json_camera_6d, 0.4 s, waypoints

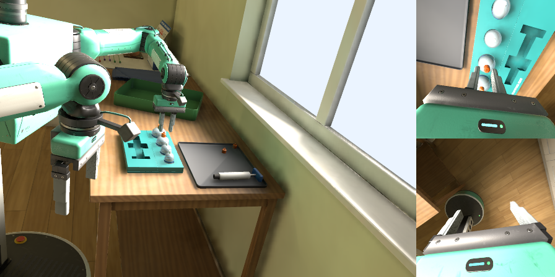R -237 91 652, -18 89 41, -11 40 -91, 110. L -158 -39 1334, -18 89 41, -93 -2 -37, 26. Base. Camera 633, 18 -89 -41
{"right": {"position": [-0.237, 0.091, 0.652], "rotation": [0.977, 0.211, -0.029, -0.113, 0.396, -0.911], "gripper": 0.110}, "left": {"position": [-0.158, -0.039, 1.334], "rotation": [0.326, 0.453, -0.830, -0.927, -0.018, -0.374], "gripper": 0.026}, "base": [0.000, 0.000, 0.000]}

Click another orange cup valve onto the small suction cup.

{"right": {"position": [-0.236, 0.092, 0.652], "rotation": [0.977, 0.210, -0.029, -0.113, 0.396, -0.911], "gripper": 0.110}, "left": {"position": [-0.011, -0.032, 1.375], "rotation": [0.325, 0.454, -0.830, -0.927, -0.018, -0.373], "gripper": 0.033}, "base": [0.000, 0.000, 0.000]}
